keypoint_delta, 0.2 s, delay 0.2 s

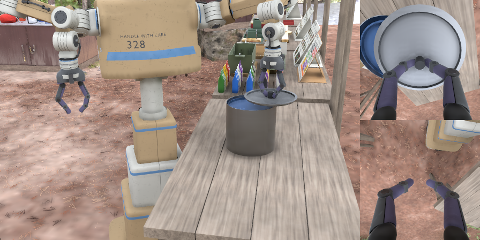R -378 471 1352, 0 100 0, 96 0 29, 27, tips 0 -22 146, 0 21 146. L 328 484 1499, 0 100 0, 79 0 -61, 16, tips 0 16 146, 0 -17 146. Base. Camera 722, -1 36 93, 100 3 0

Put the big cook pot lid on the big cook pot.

R500500500496500499504500501t500500500i500499500 L467500524484500512507499495t500488495i500519492 B500500500
